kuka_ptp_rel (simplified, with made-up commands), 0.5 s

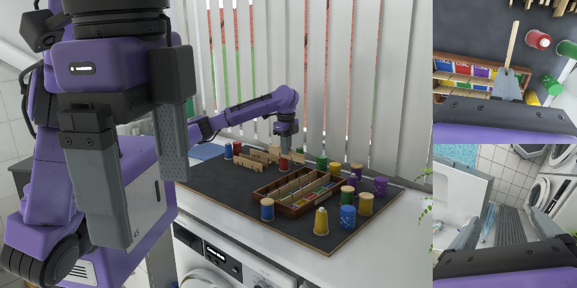R joints 162 -8 -52 59 86 -154 25, 403 -409 494, 0 0 -100, 0 100 0, 94. L joints 131 99 67 86 -46 -137 9, 370 638 133, -1 1 -100, 51 86 0, 3. Torso joints 740. Base. Camera 546 -631 622, -32 89 -33, 95 31 -7

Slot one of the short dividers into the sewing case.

R: PTP_REL {A1 0.09, A2 -0.10, A3 0.01, A4 0.09, A5 0.01, A6 -0.03, A7 0.03}
L: PTP_REL {A1 -4.21, A2 -10.42, A3 -5.33, A4 1.26, A5 -1.62, A6 14.60, A7 1.36}
L: GRIP(0.3)
